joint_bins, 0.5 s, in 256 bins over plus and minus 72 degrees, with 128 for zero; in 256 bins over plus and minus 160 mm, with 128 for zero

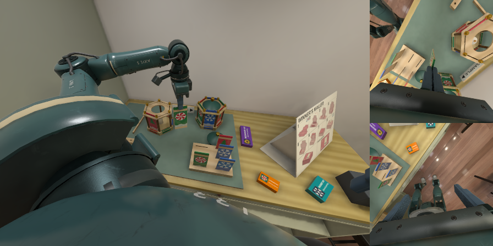R joints 119 41 -88 119 -60 97 -99, 329 -126 398, 0 0 -100, 0 -100 0, 110. L joints 99 85 -90 116 -85 97 2, 360 398 276, 0 -1 -100, 48 88 -1, 2. Torso joints 481. Base. Head 48 44. Camera 84 61 593, 48 54 -69, 74 -67 0

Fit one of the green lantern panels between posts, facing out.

128 128 128 128 128 128 128 255 131 137 139 100 124 144 121 0 128 128 128 128 128 128
